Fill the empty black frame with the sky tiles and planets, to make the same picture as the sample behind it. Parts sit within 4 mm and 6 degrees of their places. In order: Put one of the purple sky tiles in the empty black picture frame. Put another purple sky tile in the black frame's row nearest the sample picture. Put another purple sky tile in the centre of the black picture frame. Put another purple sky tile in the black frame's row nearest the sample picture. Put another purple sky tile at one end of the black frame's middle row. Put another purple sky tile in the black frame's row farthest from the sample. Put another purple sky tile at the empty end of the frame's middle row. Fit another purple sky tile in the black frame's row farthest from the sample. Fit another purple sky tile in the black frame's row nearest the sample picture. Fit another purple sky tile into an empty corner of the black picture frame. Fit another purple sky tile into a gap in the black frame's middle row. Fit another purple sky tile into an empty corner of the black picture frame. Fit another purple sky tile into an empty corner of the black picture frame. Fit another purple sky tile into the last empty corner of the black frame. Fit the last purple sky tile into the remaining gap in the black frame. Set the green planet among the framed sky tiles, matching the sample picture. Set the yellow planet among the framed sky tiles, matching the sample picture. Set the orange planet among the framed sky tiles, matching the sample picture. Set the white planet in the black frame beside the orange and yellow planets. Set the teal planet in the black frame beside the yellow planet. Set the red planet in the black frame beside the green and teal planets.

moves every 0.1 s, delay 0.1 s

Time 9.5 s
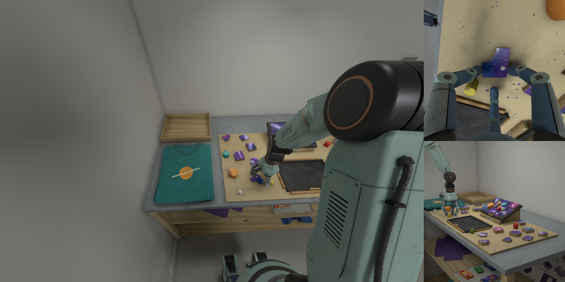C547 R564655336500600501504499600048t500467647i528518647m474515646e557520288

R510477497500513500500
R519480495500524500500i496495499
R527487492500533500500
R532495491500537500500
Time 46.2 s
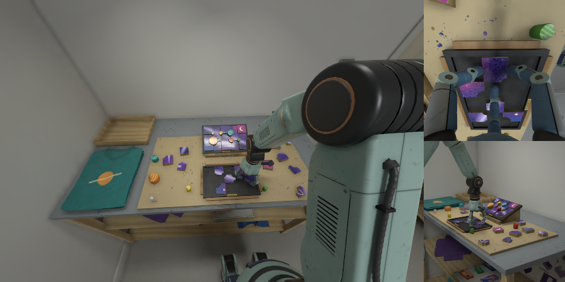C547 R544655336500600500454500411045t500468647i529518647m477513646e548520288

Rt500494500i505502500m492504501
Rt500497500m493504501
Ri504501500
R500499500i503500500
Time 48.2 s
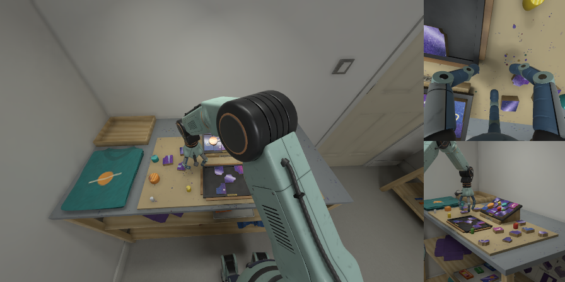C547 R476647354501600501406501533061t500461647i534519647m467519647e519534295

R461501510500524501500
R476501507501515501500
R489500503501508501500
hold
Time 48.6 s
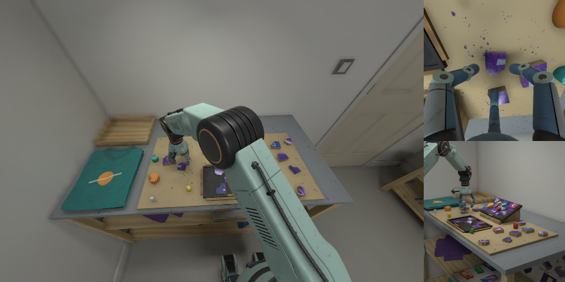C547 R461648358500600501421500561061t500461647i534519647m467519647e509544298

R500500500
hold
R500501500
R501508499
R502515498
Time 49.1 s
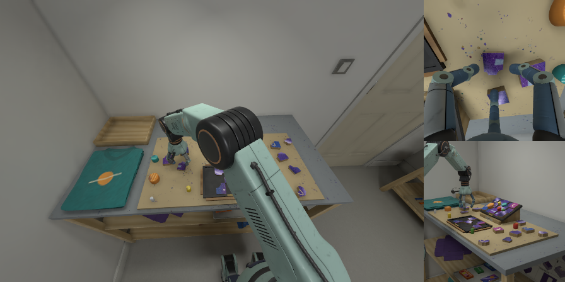C547 R461648358500600501421499562061t500461647i534519647m467519647e509545298

R502517499
R501516500t500501500i499500500m501500500
R500512500t500504499i495497499m505497499
R500506500t500505500i496498500m504498500
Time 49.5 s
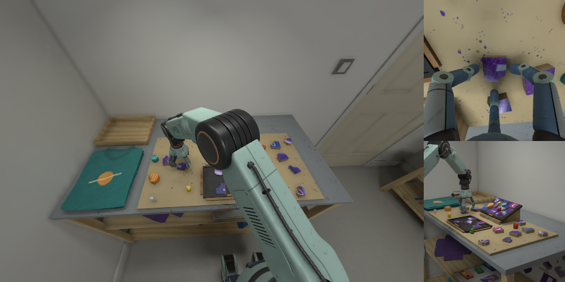C547 R461654357500600501421499561061t500461647i534519647m467519647e508548299

Rt500505500i496498500m504498500
Rt500504500i496498500m504498500
Rt500505500m504498500
Rt500505500i496497500m504498500
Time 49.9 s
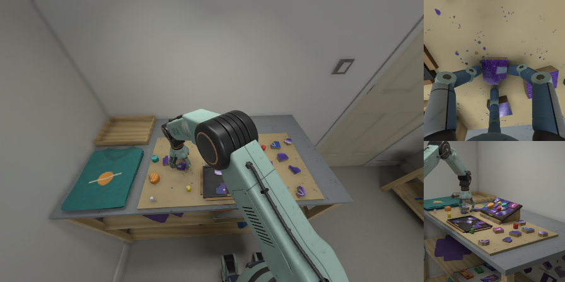C547 R461656357500600501421499561052t500467646i530518646m471517646e508548300

Rt500501500i499499500m500499500
R500501500t500502499i496497499m503498499
Rt500501499
R501500500t500504499i494496499m504498499
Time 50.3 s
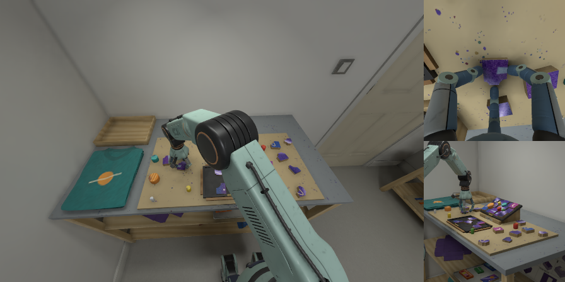C547 R461656357500600501421499561048t500468647i529517647m474515646e508548299

R508495497
R517488493500499499500
R531481487500497500500
R544480482500497500500
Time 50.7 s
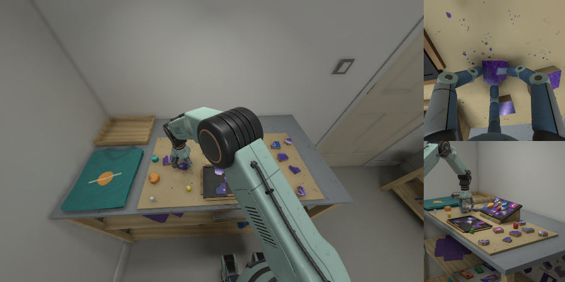C547 R465654356500600501421500561044t500469646i527518647m478513645e510544298

R551485479500497500500
R553492478499496500500
R553497477499496499500
R553499477499497499500i497495498
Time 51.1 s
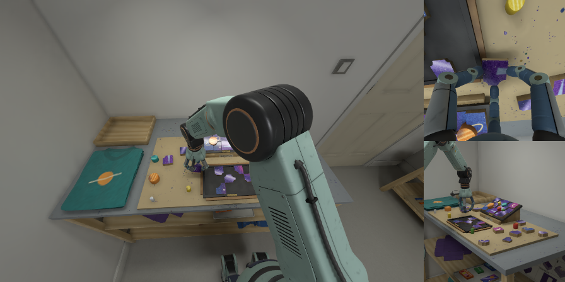C547 R485647347499600501417499556043t500469646i527518647m478513645e523529291

R554500477500496499500
R553500478500496499500
R553500478499497500500
R553500478499497500500
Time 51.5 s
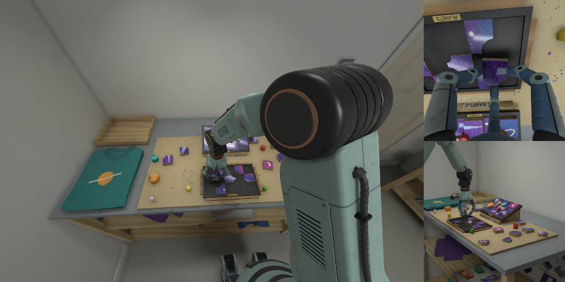C547 R509647337500600501414499552043t500469647i527517646m478513645e534520285

R551503478500496499500
R548505479500497499500
R536506485499498499500i498495499
R522506491499498499500
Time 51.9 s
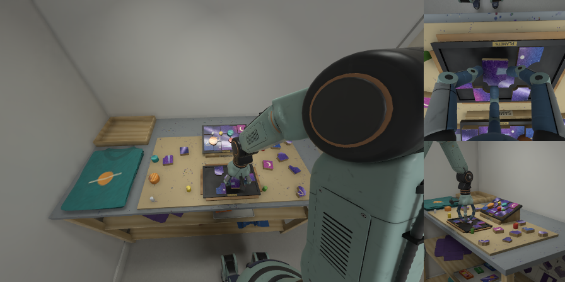C547 R531649327499600501412499547043t500469647i527517646m478513645e544515279

R510504496
hold
hold
hold
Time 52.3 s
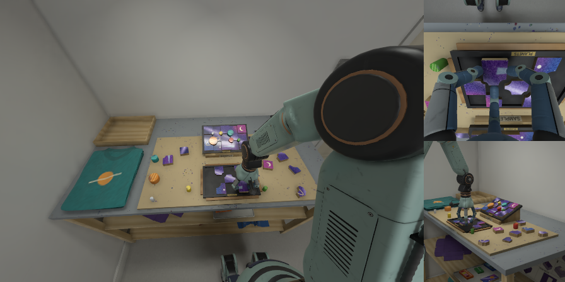C547 R537650325500600500411500546044t500469647i528517646m478513645e546514279

hold
R500505502501500500500
R500509503502500500500
R500510502
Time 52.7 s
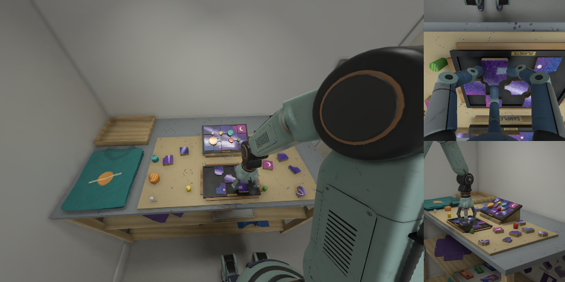C547 R537651325500600501411500546044t500469647i528517646m478513645e546515280

R500508501
R501505499
Rt500503499i498496499
R500501499t500501500i499499500
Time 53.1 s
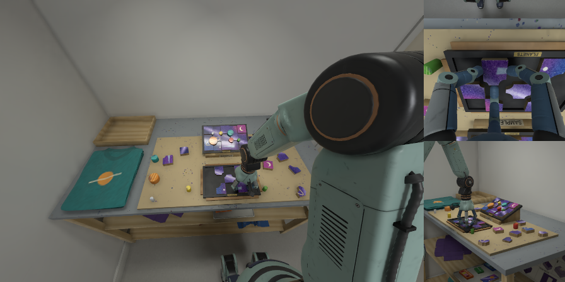C547 R537654326500600502411499546044t500469647i528517646m478513645e546517282

Rt500499500i501501500m499501500
Rt500497500i503502500m497502500
Rt500495500i505502500m495503500
Ri504502500
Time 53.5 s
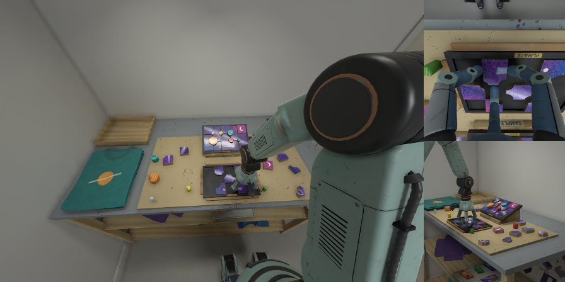C547 R537655326500600502411499546046t500467647i529518646m477513645e546517283

hold
Ri502501500
R500499500i502501500
R500494500
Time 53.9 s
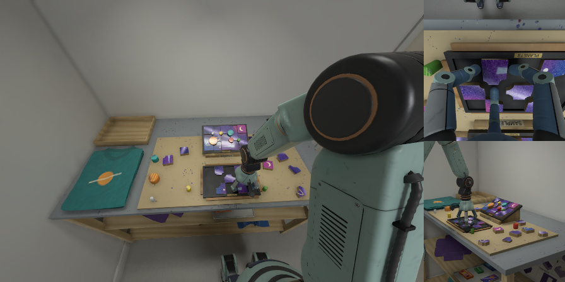C547 R537655326500600502411499546054t500463647i532519646m473516645e546517283

R501488500t500499500m496502501
R509483503501499500500i500499500m495503501
R519482507501497501500t500498500m494503501
R535488512502494501500
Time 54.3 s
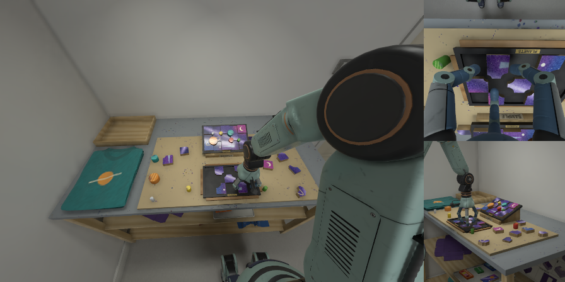C547 R540649327500600503411499545058t500463647i534520646m470518646e547514279

R550495517503493501500
R558499521504492501500
R561500521505491501500
R562500521505491501500
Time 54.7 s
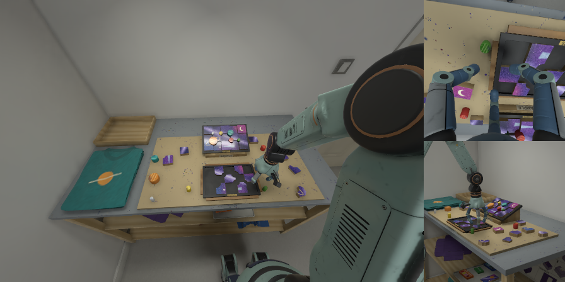C547 R562647334497600507406494534061t500461647i533519646m467519646e555514278

R563500522505491501500
R562501522505491500500
R562501521505491500500
R559500520505491500500
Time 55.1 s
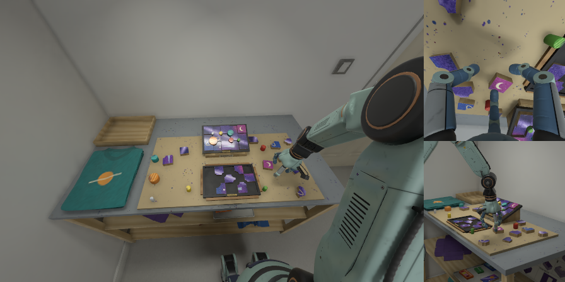C547 R589647343493599514403491520061t500461647i533519646m467519646e567518283

R555500519505492499500
R542500514504494499500
R525500509502496499500
R511500504
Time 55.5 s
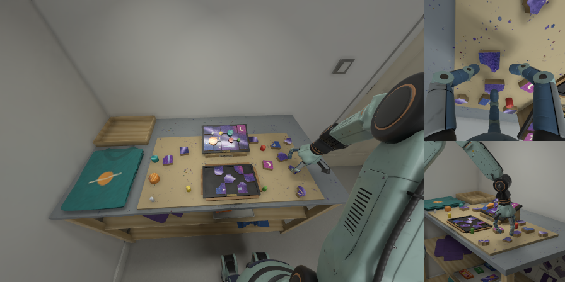C547 R609646350492598519401490509061t500461647i533519646m467519646e578524287

R503500501501500500500
R500500500
hold
R499501500
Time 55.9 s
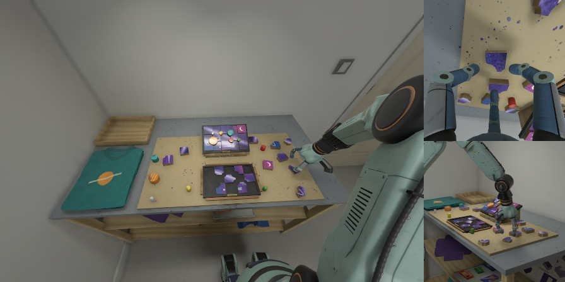C547 R611646351491598520401490509061t500461647i533519646m467519646e580525288

R498508500
R497515500
R498518500
R499517500t500501500m501500500
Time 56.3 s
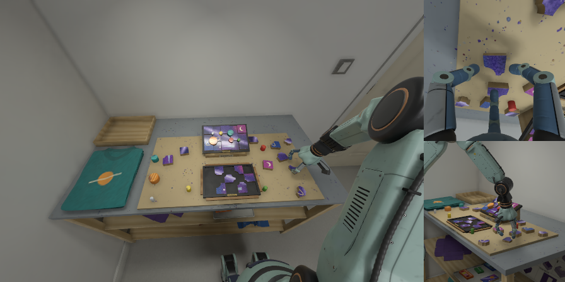C547 R611651351491598519401490508061t500461647i533519646m467519646e581527290

R500512500t500504499i496498499m505498499
R500507500t500505500i496498500m504498500
Rt500505500i492495500m504498500
Ri497499501m503498501
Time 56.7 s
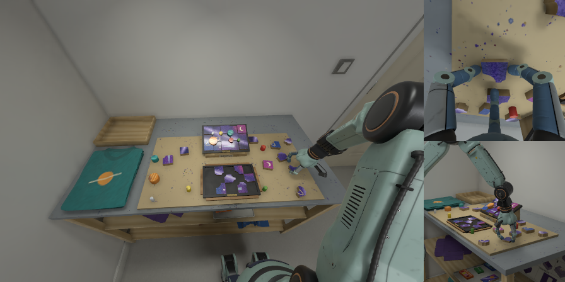C547 R611655351492598520401490508054t500464646i530517646m470518646e582529292

Rt500505500i497498500m503498500
Rt500501500i501501500m504498500
Rt500502499i498498499m502499499
R498500500500501500500t500503499i495497499m503498499
R491495499499504500500
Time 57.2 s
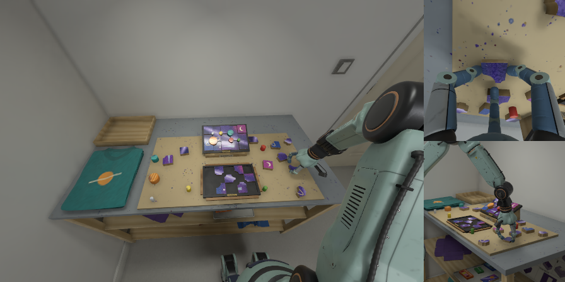C547 R611655351492598520401490508048t500466647i528517646m474515646e582529292

R482488497498509501500
R466482494497517501500i497496499
R451481493497524501500t500503499m501499500
R442486491496529500500
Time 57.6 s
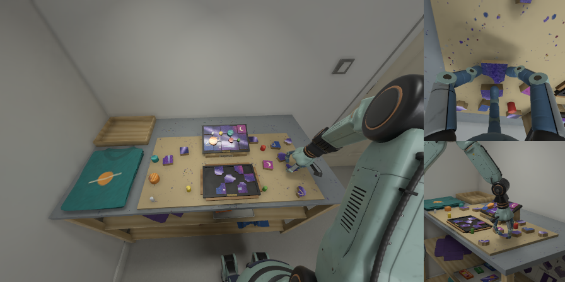C547 R602651350494598518403490523045t500467646i526517646m476514646e576525289

R441494490496530500500
R441498491497530501500
R441499491497531501500
R440500491497531500500
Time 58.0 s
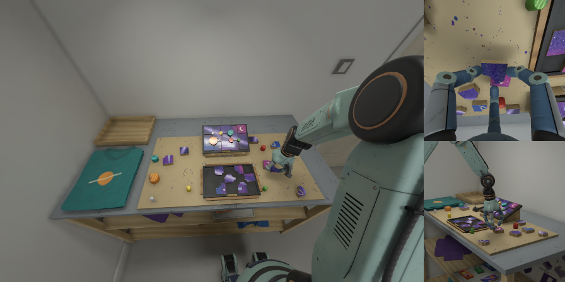C547 R577647346501599515422492562044t500467646i526516646m476513646e562518284

R441500491498531499500
R441500490499531499500
R440500491500531499500
R440501491500532499500
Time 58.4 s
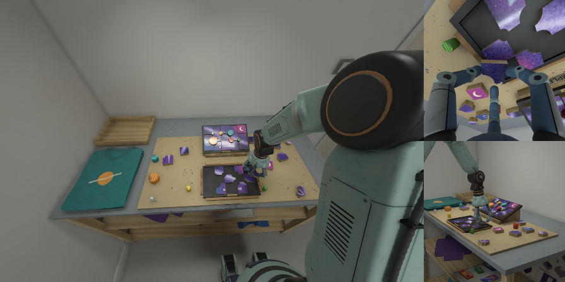C547 R551647342508599510457494590044t500467646i526516646m476513646e550516282

R441501491501531499500
R440501490501532498500
R441500490501531498500
R443503491502529498500i498495499
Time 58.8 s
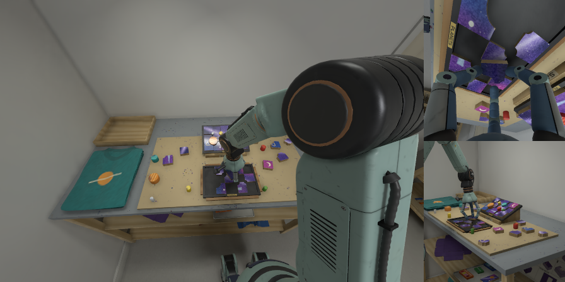C547 R525647338515599506503494600044t500467646i526516646m477513646e537518283

R447505492503527498500
R460506494502521498500
R475506496501514499500
R489504498
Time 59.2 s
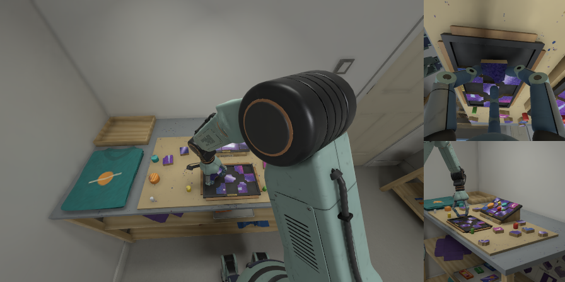C547 R503649334521598502540489591045t500467646i526516646m477513646e525524286

R497501499500502501500
R500500500
hold
R501501500
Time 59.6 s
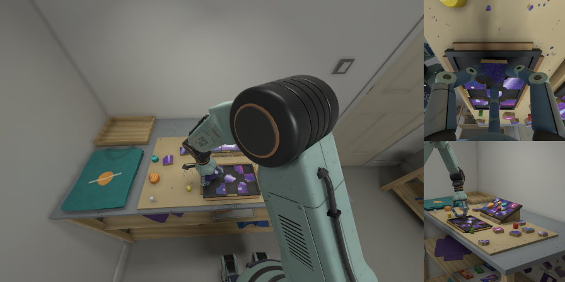C547 R500650333521598501545489589045t500467646i526516646m477513646e523525286

R502504501501498499500
R502507501502497499500
R501509501501498499500
R501508500
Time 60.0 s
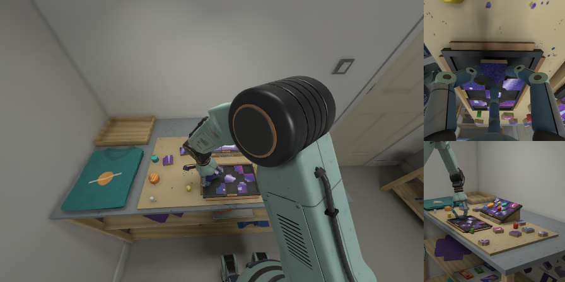C547 R501651334522598503543488589045t500467646i526516646m477513646e523525287

R500505500
R499502500t500502500i498497499
Rt500501500i499499500
Rt500499500i501501500m499501500
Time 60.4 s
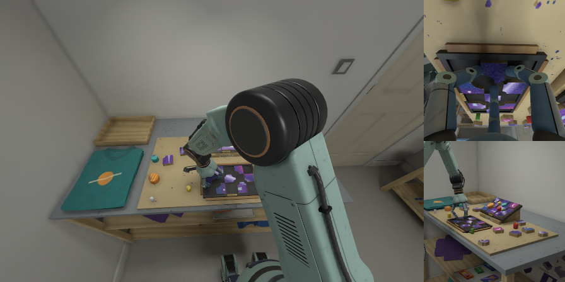C547 R501654334522597503542487590045t500467646i527516646m477513646e522527288

Rt500496500i503501500m497502500
Ri503501500m496502500
Rt500496500
hold
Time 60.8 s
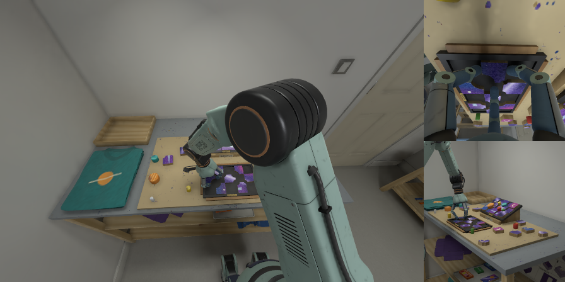C547 R501654334522597503542488590049t500465646i529517647m474515646e522527288

Rt500497500
R500500500
R500495500
R499489501t500498501i501501500
R492485504500499501500t500501501i502501500m496503501
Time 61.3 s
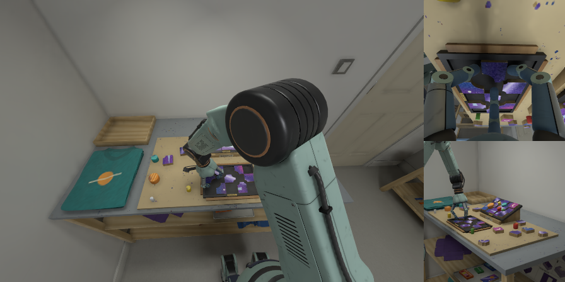C547 R501653334522597503542488590053t500462646i530517647m473515646e522526287

R483486509500499502500t500499500i504502500m494504501
R468492518499498504500i504502500m494504501
R455498526498497505500t500496500i505503500m494504500
R447500529499497506500i504502500
